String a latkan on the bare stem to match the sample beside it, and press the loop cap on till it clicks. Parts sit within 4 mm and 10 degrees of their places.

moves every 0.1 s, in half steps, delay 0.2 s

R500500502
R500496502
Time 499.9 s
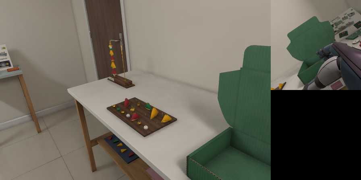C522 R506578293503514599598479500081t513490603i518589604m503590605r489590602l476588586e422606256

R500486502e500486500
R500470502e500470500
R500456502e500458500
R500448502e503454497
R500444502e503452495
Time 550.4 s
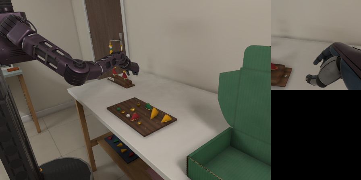C522 R489583521485581556595496530016t513519604i512559605m505536562r491534555l482533550e436549433

R525498389500534502500
R524498391500534502500e474476433
R523500388500534500500e475472438
R522500390500532500500
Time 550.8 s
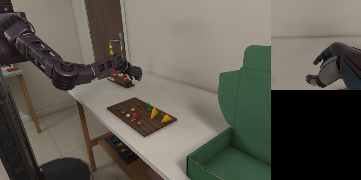C522 R495583495499581558600498505016t513519604i512559605m505536562r491534555l482533550e428546415

R524498391500532502500
R524500391498534501500
R524504391498534501500
R524514392498534500500
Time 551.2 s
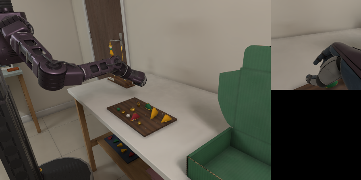C522 R500583475510581558599499485016t513519604i512559605m505536562r491534555l482533550e424541406

R523526396500534500500
R521542404500532502500
R518556416500532502500
R512556437500526500500
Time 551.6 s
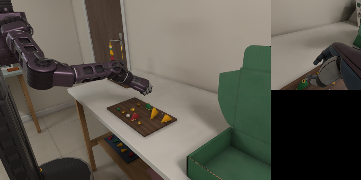C522 R506586450524581553591500459016t513519604i512559605m505536562r491534555l482533550e418538399

R509546459498520500500e493524513
R504530478498512500500e498516510
hold
R498504500
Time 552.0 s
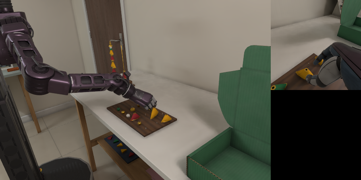C522 R509596438531582549584500446016t513519604i512559605m505536562r491534555l482533550e417542401

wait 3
R500498502
R501498502
hold
hold
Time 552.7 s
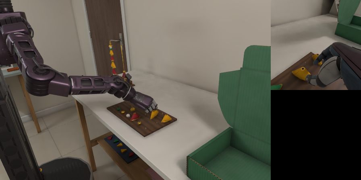C522 R509598437532582547583500444016t513519604i512559605m505536562r491534555l482533550e417544401

hold
R504506509
R508516518
R512528524
R512536524
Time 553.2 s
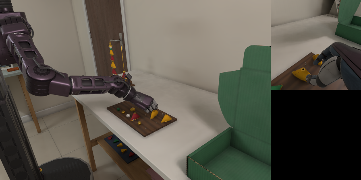C522 R510598438532582547583500444016t513519604i512559605m505536562r491534555l482533550e417544402

R510534519
R505526514
R500514506
hold
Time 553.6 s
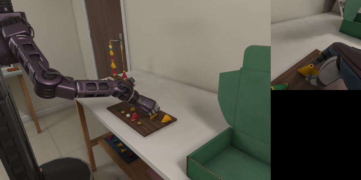C522 R512605442532582548583500444016t513519604i512559605m505536562r491534555l482533550e419550408

hold
hold
Rt500504500i500495500
hold
Rt499504500i500495500
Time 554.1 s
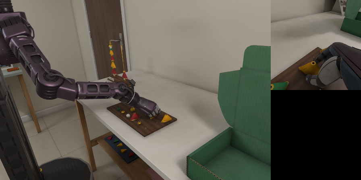C522 R512606443532582547583500444016t513519604i512559605m505536562r491534555l482533550e419551410

Rt500504500i501495500
Ri501495500
Rt500501500i500498500
Rt500504499i500495498
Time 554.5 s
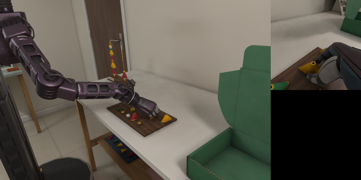C522 R512606443532582547583500444009t513523604i513554605m505537562r491534555l482533550e419551410

Rt501509497i501490496m500500498r500500498l500501498
Rt501513496i502487495m500500497l501500498
Rt501513496r500500498l501500498
Rm500500497r500500498l501500498
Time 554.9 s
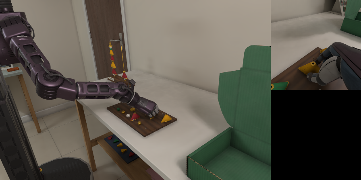C522 R512606443532582547583500444008t513524604i513552605m505537562r491534555l482533549e419551410

Rr500500498
Rm500500497r500500498l500500498
hold
Rm500500497r500500498l500500498
R500496502
R500482502
R499462504m500500498r500501498l500501499
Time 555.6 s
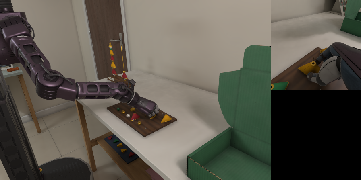C522 R512606443532582547583500444007t513525604i513551605m506537556r492533550l482533545e419551410

R494438515500496500500
R489422536500490500500
R482424563500482500500
R478434585500476500500e518474494
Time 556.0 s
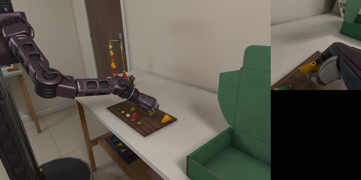C522 R512598445532582548584500445007t513525604i513551605m506537553r492534548l482534544e419546406

R475442597500472500500m500501499r500501499l500501499
R474444601500470502500
R472446600500468502500
R473444598500468500500
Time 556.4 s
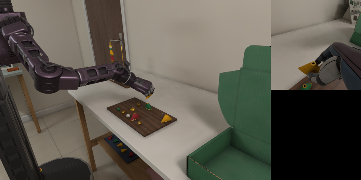C522 R508586459525582552590499457007t513525604i513551605m506537553r492535548l482534543e422543406

R475444599502470500500
R475444599502470500500
R474444601500470500500
R475444599500470500500
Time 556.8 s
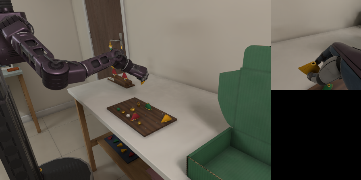C522 R503575479513582556597500477007t513525604i513551605m506538552r492535547l482535543e427542410

R475444599500470500500e537492551
R472444600502470500500e539490557
R473444598502470500500e538490561
R472444600500470500500e536488567
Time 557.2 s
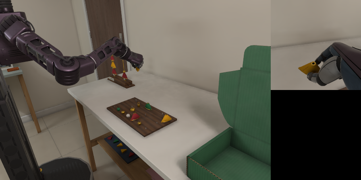C522 R498564499501582557600500498007t513525604i513551605m506538552r492535547l482535543e435542420

R474444601500470500500
R474444601500470500500
R472444600500470500500
R472442600500470498500
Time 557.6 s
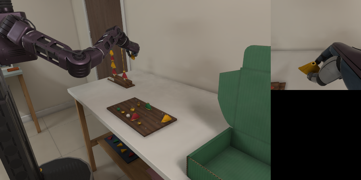C522 R492553519489582556598500519007t513525604i513551605m506538552r492535547l482535543e442540434

R472446600500472498500
R470450600502472500500
R467464597502472500500
R465478588500476500500
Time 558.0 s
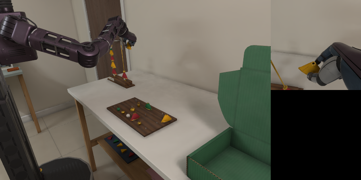C522 R487542539478582552592500539007t513525604i513551605m506538552r492535547l482535543e448534452

R470490569500482498500
R477496548500488498500
R488500524500494500500
hold
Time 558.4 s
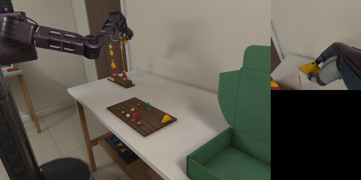C522 R481537557469582548584500554007t513525604i513551605m506538552r492535547l482535543e449530467

hold
hold
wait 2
R496500501
Rt502513496i502489497r500501500
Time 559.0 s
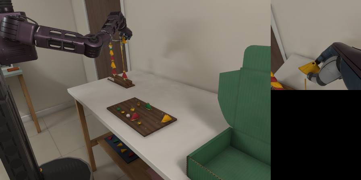C522 R479537560467582547583501556007t513525604i513551605m506538552r492535547l482535543e448529470

hold
hold
R487498501
R479498503
R474502504500502500500
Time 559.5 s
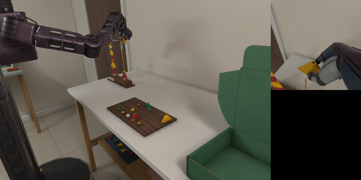C522 R479537560467582547583501556007t513525604i513552605m506538552r492536547l482535543e448529470

R474506504
R483508502
R491510502
R496506501
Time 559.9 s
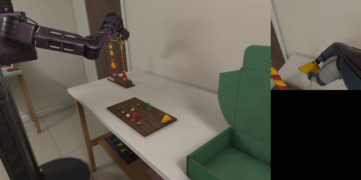C522 R475538560468582548583500555007t513525604i513552605m506538552r492536547l482535543e448532469

hold
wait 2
R498500500
R498504500
R498510501
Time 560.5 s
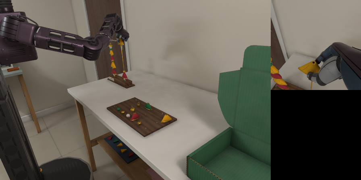C522 R475539560468582547583501556007t513525604i513552605m506538552r492536547l482535543e447532469

R498520501
R496532501
R496552501
R498570501e487532486
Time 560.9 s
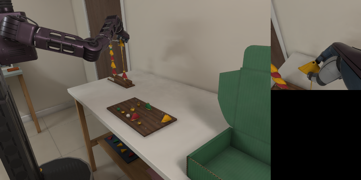C522 R475543560468582547583501556007t513525604i513552605m506538552r492536547l482535543e447534468

R498586501e485536488
R498592500
R496594499
R496592501
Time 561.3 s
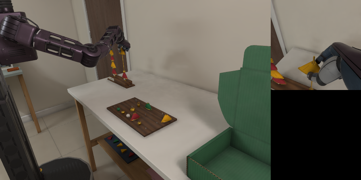C522 R475557560468582547583501556007t513525604i513552605m506538552r492536547l482535543e445539467

R496588501
R498578501
R498560501
R498540501t501511497i502487495
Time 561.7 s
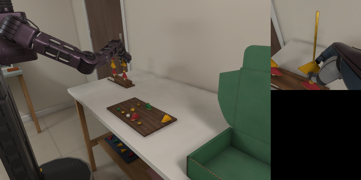C522 R475578560467582547583501556007t513526604i513552605m506538552r492536547l482535543e439549466

R498518501
hold
hold
hold
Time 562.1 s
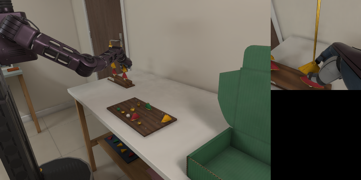C522 R475583560468582547583501556007t513525604i514551605m506538552r492536547l482535543e438550467

Rt500506498i500494498
Rt500501500i500500501
R498500500t500498500i500502500
Rt500497500i500503500
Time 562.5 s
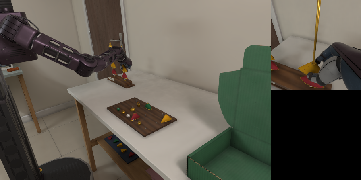C522 R475583560468582547583501556008t513524604i513552605m506538552r492536547l482535543e438550467

Ri500502499
hold
Ri500502500m500499504r500499503l500500501
Ri500503500m500499505l501498504
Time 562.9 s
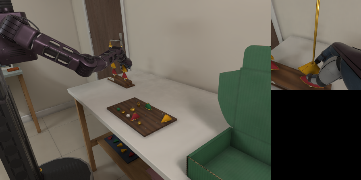C522 R475583560468582547583501556012t513521604i513555605m506538552r492536547l482535543e438550467

Rm500500505r500497504l500499503
Rm500500505r500499504l501499505
R501494494m500500505r500499504
R511488480r500501503l500499503
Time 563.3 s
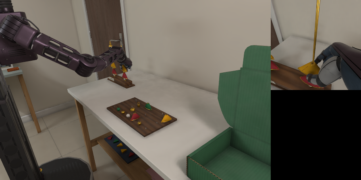C522 R475583560468582547583501556013t513521604i513558605m506537557r492534551l482534546e438550467

R524482456r500500502
R534480432i499500500
R531486411500498500500
R520500398500494500500e504492410
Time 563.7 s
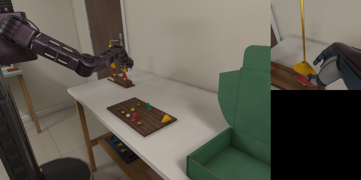C522 R478581554468582547583500556014t513521604i513558605m506537562r492534555l482533549e439550463

R506512390500492500500
R499520384500490500500
R497524384500490500500
R499524384500490500500
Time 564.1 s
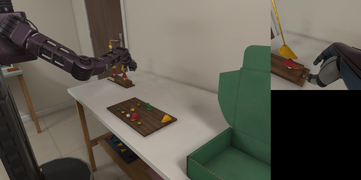C522 R482582530466582546581500559014t513521604i512558605m506537562r492534555l482533550e439548442

R499526384500490500500
R496524385500490500500
R496524385500490500500
R497524384500490502500
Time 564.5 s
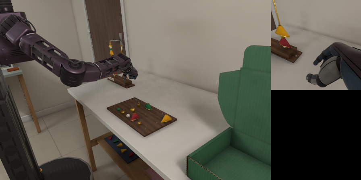C522 R482587509464582544577500564014t513521604i512558605m506537562r492534555l482533550e435547428

R499526384500490502500
R499526384500490500500
R498526386500490500500
R498524386500490500500
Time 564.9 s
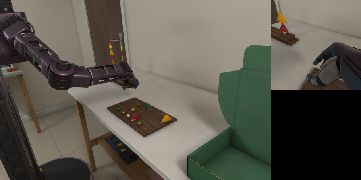C522 R481592482460582542572500569014t513521604i512558605m506537562r492534555l482533550e428545413

R498524388498490500500
R497522392498490500500
R498518411500492500500
R498514434500494500500
